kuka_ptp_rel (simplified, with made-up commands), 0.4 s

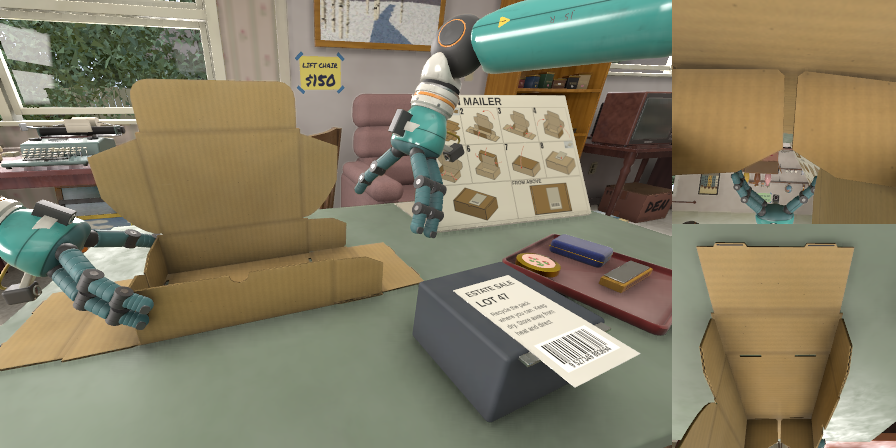R joints 82 60 -60 77 -76 76 24, 569 -200 102, -4 41 -91, -99 -11 -1, 126, tips 0 -92 134, 12 91 135, -12 91 135. L joints 72 57 -68 73 -38 50 1, 557 115 48, 4 -84 -54, 100 5 -1, 126, tips 0 82 139, 12 -78 143, -12 -82 140. Torso joints 437. Base. Camera 193 -24 250, 89 -24 -39, -26 -97 0

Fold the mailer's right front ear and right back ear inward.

R: PTP_REL {A1 -2.68, A2 -4.27, A3 -1.67, A4 -2.79, A5 -2.11, A6 -4.31, A7 1.98}
R: GRIP(125.8)
L: SET_thumb({thumb_x 0.0, thumb_y 1.3, thumb_z -0.1})
